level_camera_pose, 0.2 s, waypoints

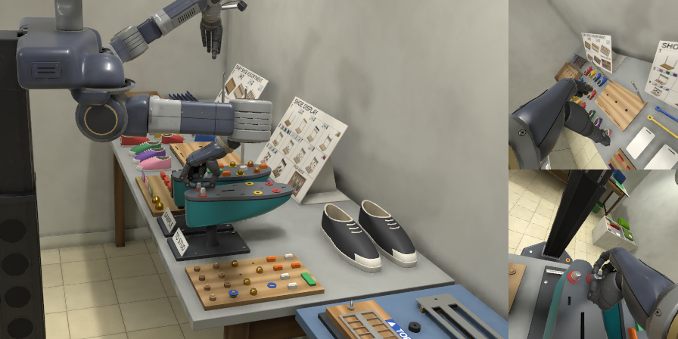R -116 600 1511, -5 100 -1, -100 -5 5, 4, tips 14 33 106, 20 60 108, 6 45 63, -10 41 57, -22 41 51. L -115 324 2089, 0 100 0, -2 0 -100, 96, tips 15 12 123, 21 -106 124, 4 -106 125, -13 -107 122, -28 -104 102. Base. Camera 753, 2 33 94, 100 -6 0
R471650628495600499400495505004t500500500i500500500m500500500r500500500l500500500 L471581772500600500498500400096t500500500i500500500m500500500r500500500l500500500 B500500500

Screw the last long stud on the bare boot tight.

R471650628495600502404494528000t507518490i501483490 L471581772500600499498499400096
